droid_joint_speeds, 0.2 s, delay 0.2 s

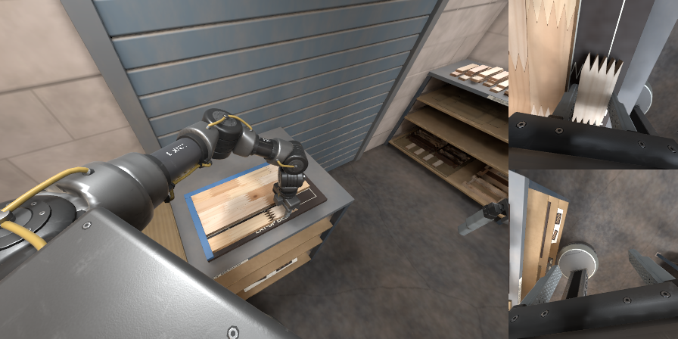R joints 120 42 -122 108 -73 18 152, 506 -331 338, 0 0 -100, 0 -100 0, 110. L joints 74 12 -109 71 -64 -8 -63, 539 135 37, 0 0 -100, -55 -84 0, 47. Torso joints 905. Base. Head 29 49. Camera 119 37 749, 58 32 -75, 48 -88 0

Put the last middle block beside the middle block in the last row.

[0.00, 0.00, 0.00, 0.01, 0.00, 0.00, 0.01, 0.00, -0.01, 0.09, 0.00, 0.18, -0.05, -0.05, 0.08, 0.70, 0.000, 0.001, 0.000, -0.01, 0.00, 0.00]
